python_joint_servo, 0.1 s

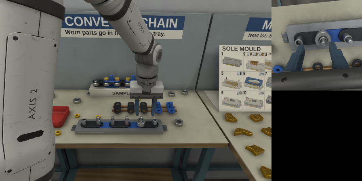R joints 31 14 119 0 48 -33, 427 -225 77, 0 0 -100, -2 100 0, 47. Torso joints 422. Camera -73 -183 457, 87 -1 -50, 0 -100 2
arm.servo_j([0.548, 0.239, 2.071, -0.003, 0.830, -0.568])
arm.gripper.move(0.047)
torso.move(0.422)

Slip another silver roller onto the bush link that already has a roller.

arm.servo_j([0.614, 0.280, 1.972, -0.003, 0.887, -0.634])
arm.gripper.move(0.054)
